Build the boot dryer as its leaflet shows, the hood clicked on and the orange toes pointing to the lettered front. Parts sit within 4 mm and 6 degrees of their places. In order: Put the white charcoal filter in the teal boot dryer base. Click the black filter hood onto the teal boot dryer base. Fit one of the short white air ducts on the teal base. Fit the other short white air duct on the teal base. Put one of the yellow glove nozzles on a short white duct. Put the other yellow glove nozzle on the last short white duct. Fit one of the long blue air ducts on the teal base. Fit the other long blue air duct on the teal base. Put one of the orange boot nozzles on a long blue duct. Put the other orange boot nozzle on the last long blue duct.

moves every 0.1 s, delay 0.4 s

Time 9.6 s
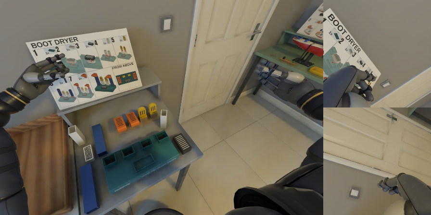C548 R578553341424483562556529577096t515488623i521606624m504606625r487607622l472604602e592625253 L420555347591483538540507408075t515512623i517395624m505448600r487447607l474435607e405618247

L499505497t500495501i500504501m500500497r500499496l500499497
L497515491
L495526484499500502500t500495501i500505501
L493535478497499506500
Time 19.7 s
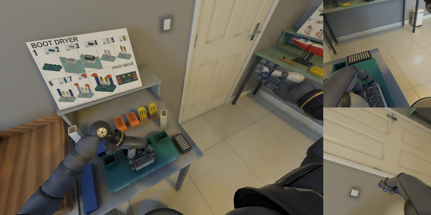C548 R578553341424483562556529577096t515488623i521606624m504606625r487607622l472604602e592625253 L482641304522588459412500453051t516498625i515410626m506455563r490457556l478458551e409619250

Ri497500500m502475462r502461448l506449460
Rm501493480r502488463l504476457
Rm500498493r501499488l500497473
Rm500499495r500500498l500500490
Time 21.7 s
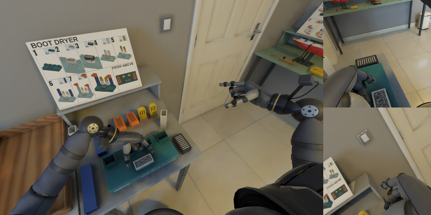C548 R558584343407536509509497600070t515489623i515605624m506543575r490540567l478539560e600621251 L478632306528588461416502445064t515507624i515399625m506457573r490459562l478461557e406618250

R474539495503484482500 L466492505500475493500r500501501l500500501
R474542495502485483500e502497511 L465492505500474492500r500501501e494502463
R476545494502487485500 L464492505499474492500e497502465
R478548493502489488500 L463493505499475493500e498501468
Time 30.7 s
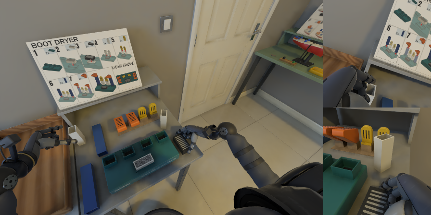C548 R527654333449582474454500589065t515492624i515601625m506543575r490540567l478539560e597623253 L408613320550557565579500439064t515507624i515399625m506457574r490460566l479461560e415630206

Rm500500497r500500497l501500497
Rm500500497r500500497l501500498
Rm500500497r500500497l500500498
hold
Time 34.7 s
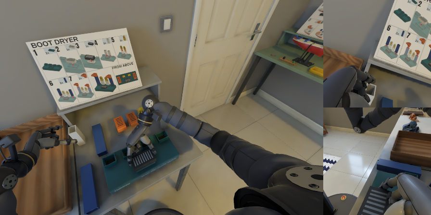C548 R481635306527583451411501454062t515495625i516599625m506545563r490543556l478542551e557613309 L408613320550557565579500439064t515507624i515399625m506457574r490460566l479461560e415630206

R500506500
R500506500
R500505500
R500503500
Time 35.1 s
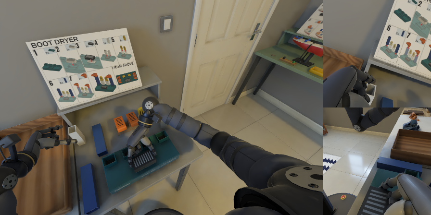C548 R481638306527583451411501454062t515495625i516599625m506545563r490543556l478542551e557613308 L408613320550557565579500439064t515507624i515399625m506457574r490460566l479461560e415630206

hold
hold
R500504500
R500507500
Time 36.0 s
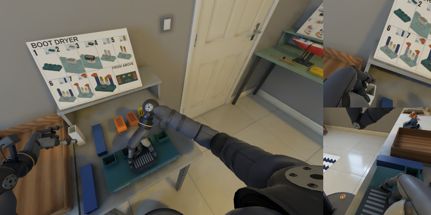C548 R481641306527583451411501454063t517494625i516599625m506545563r490543556l478542551e556614308 L408613320550557565579500439064t515507624i515399625m506457574r490460566l479461560e415630206

R502513498
R502508498500501499500
R502503498
R501499498
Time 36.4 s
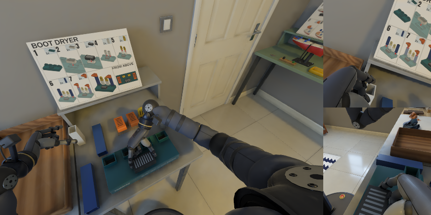C548 R480642307526583451412500453063t520494624i518598626m506545563r490543556l478542551e556614308 L408613320550557565579500439064t515507624i515399625m506457574r490460566l479461560e415630207

R501495498
R501495499t501548498
R500495500
hold
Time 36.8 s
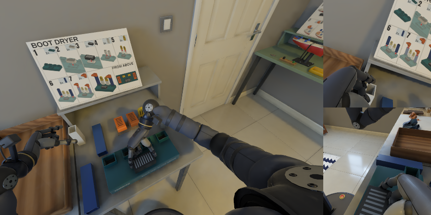C548 R481641306526583451411500454063t518494625i517598625m506545563r490543556l478542551e557614307 L408613320550557565579500439064t515507624i515399625m506457574r490460566l479461560e415630206

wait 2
Rt505548498 Lt500501500i501499500m500500505
Lt500502500i504498500m499495523
Lt500504499i507496499m499472543
Lt500504499i507496499m500448542
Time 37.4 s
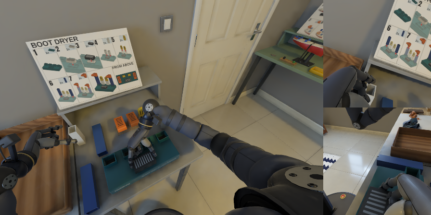C548 R481640305527583451411501454062t515494624i515598625m506545563r490543556l478542551e557614307 L408613320550557565579500439064t515507624i515399625m506457574r490460566l479461560e415630206

Lm501446524
R500496500 Lm501467506
Lm501484500
hold
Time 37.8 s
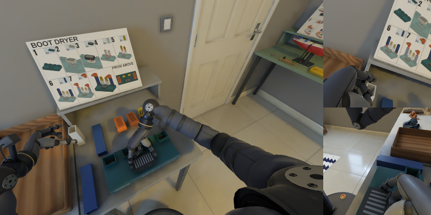C548 R481640305527583451411501454062t515494624i514598625m506545563r490543556l478542551e557614307 L408613320550557565579500439075t515510624i521398625m505441611r490460566l479461560e415630206

Lm500497500
Rt506548498
R500497500t505537501i503464501 L500500500500499500500t500492501i500503500m500505500
R500498500t501512502i500488502 L499501501500494500500t500484501i500511500m500512500
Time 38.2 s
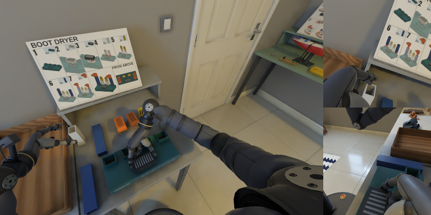C548 R481640305527583451411501454062t515494624i514598625m506545563r490543556l478542551e557614307 L408613320550557565579500439096t515512623i523397625m506395625r490460566l479461560e415630206

R500500499t500499500i500501500 L498503502500489500500t500485501m500512500
Rt500498500i500502500 L498505503500483500500t500488500i501507499m500512500
Rt500498500i500503500 L498506504499477500500t500489500i501509499m500512500e536510513
R501500500t500498499i500503499 L497508506499474500500t500494500i500512500m500512500e528506513
R500499500i501504499m500499505r500500503l500499504 L496510508500472500500t500495500i500505500m500505500e519504514
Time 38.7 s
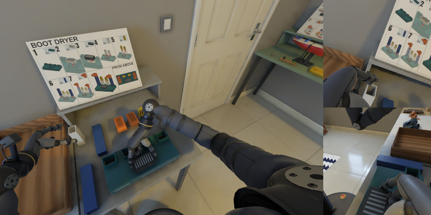C548 R481640305527583451411501454063t515493624i514599625m506545563r490543556l478542551e557614307 L407613320547557567582500442087t515503624i523402627m506400625r490460566l479461560e417631207

R499492502m500498507r500499504l500499503 L497511509500472500500t500501500m501500500e517504519
R499485504500501500500t500499500i501504499m500499507r500498507l501498506 L497511509500472500500t501492500i500503500m500503500r500500499l500500499e514502524
R503482507499505500500m500500506r500499504l501499503 L497511509500472501500t500499500i500503500m500503500r500500501l501500500e506500527
R508481510498511501500r500501503l500500503 L498511509499473501500t500492499i499505499m500505499r500500499l500500499e498497530
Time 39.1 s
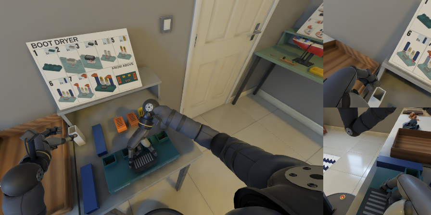C548 R481640305526583451411500454069t515490624i514602625m506545563r490543556l478542551e557614307 L405616323525558578595499470058t515489624i524416625m506416625r490460566l479461560e430635212

R513483512497518502500i500499500r500500502l500500502 L498509508499476500500t500502500i500501500m500501500r500500501l500500501e493495530
R517486514495524503500i500499500m500500501r500500502 L498508506500479500500i500499500m500499500e492494528
R520488515494527503500l501500501 L498507505500485500500e494495521
R522488516495528503500m500500501r500500501l501500501 L498507504500491500500e496497513
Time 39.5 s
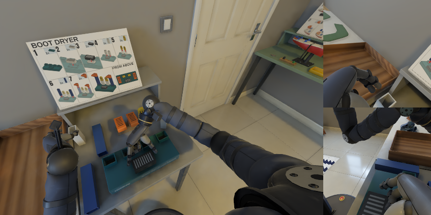C548 R481635307525583449410500457072t515488623i515606624m506543571r490541562l478539557e558613309 L402621327491557581599499512050t515484625i524419625m506419625r490460565l479461559e435635221

R524489517495528503500r500499501 L499504502500496500500e498498507
R525490518494528503500
R526490519494528504500r500499501
R527491519495527504500
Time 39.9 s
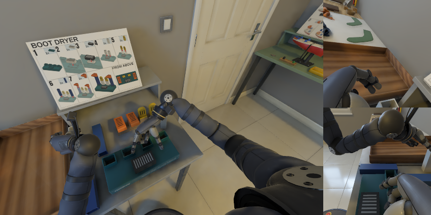C548 R487628313503580440401495489071t515488623i515605624m506543574r490541564l478539559e572614304 L400625329466558574591500542051t515486625i524420625m506420625r490460566l478461560e433633232

R527492519495527503500
R527493519494528503500
R527493518494528503500
R527493517495527503500e523495468
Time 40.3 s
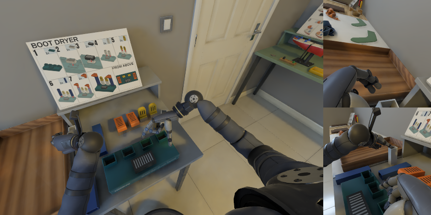C548 R497623321472574439406491532071t515488623i515605623m506543574r490540566l479539559e589614293 L400626330463557573589500545051t515486625i524420625m506419625r490460566l478461560e432633234

R526493516495527503500
R524493515494528503500
R522493513494528503500
R521494511495527503500
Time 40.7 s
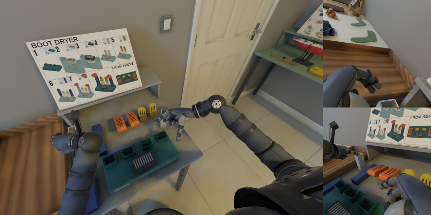C548 R508619329445567451427491568071t515488623i515605623m506543574r490540566l479539559e603611280 L400626330464557573589500545051t515486625i524420625m506419625r490460566l478461560e432633234

R519495510496524503500e499507472
R517495509496521503500
R514495508497515502500
R511497507498508501500
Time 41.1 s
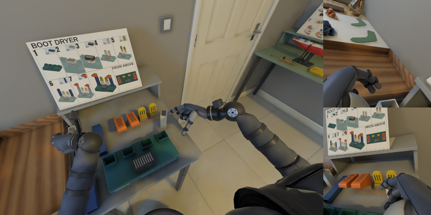C548 R518616337426561473462495592071t515488623i515605623m506543574r490540566l479539559e611609267 L400626330464558573589500545051t515486625i524420625m506419625r490460566l478461560e432633234

R506499504499504500500
hold
hold
hold
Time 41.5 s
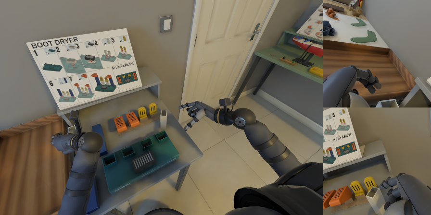C548 R525613342418557494492499600071t515488623i515605623m506543574r490540566l479539559e610612257 L400626330464558573589500545051t515486625i524420625m506419625r490460566l478461560e432633234

hold
hold
R499500500
hold
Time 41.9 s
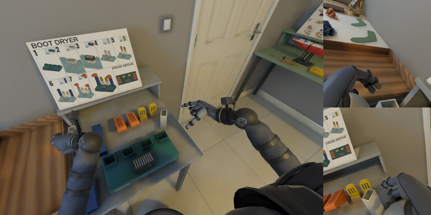C548 R527613343418557497496500600071t515488623i515605623m506543574r490540566l479539559e610612256 L400626330464558573589500545051t515486625i524420625m506419625r490460566l478461560e432633234

hold
hold
R500500500
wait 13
L498508503e492499501
L496515506500499500500e485497502
L495520508e488497502
L495522509e489497502
L496520508e487497502
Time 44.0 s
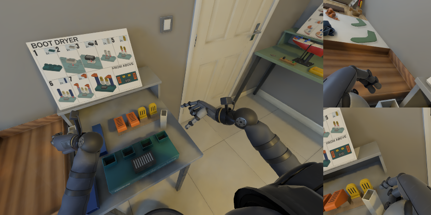C548 R526613343418557497496500600071t515488623i515605623m506543574r490540566l479539559e610612256 L400627330464557573589500545052t515486625i524420625m506419625r490460566l478461560e432633234

L497516506e491497502
L497513505
L498511504
L499507503
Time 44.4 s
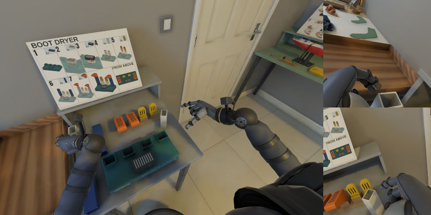C548 R527613343418557497496500600071t515488623i515605623m506543574r490540566l479539559e610612256 L398635334463557573589500546052t515486625i524419625m506419625r490460566l478461560e427632235

L499504502
hold
hold
hold
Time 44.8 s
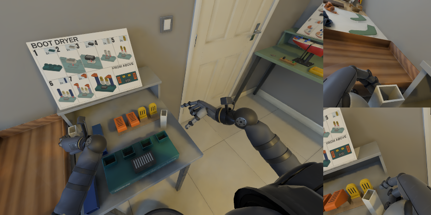C548 R527613343418557497496500600071t515488623i515605623m506543574r490540566l479539559e610612256 L397641336463557573589500546052t515486625i524419625m506419625r490460566l478461560e425631236

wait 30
Lt501494500i497505500m498505500
Lt502485500i498509500m497509501
Li498509500m498509500
Li500507500m500507500
Lt500497500i500504500m500504500
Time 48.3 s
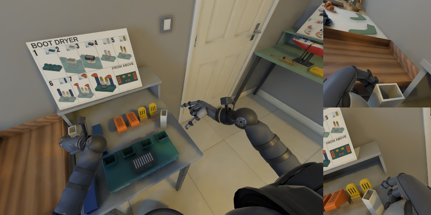C548 R527613343418557497496500600071t515488623i515605623m506543574r490540566l479539559e610612256 L397642336463558573589500546051t515486625i523420625m506420625r490460566l478461560e425631236

Lt500496500i500505500m500504500
Lt500494499i499507500m500505500
Lt500491498i499508500m500506499
Lt500490497i499508498m500506498
